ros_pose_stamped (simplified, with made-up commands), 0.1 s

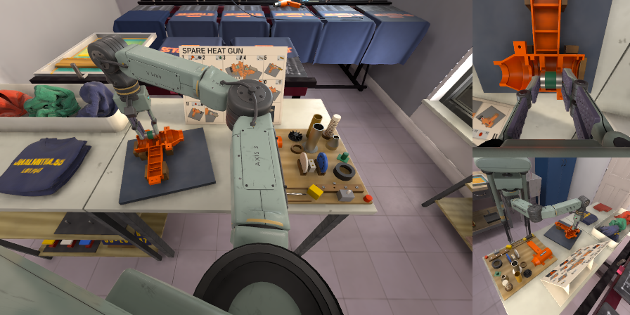R 578 476 107, 0 0 -100, -58 82 0, 35. Base. Head 20 50. Camera 228 26 536, 60 22 -77, 34 -94 0
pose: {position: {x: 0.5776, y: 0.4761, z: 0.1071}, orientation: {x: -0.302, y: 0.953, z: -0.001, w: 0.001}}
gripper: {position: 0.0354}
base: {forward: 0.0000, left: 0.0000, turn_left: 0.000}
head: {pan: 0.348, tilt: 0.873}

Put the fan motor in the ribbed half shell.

pose: {position: {x: 0.5767, y: 0.4758, z: 0.0999}, orientation: {x: -0.299, y: 0.954, z: -0.001, w: 0.000}}
gripper: {position: 0.0321}
base: {forward: -0.0001, left: -0.0001, turn_left: 0.000}
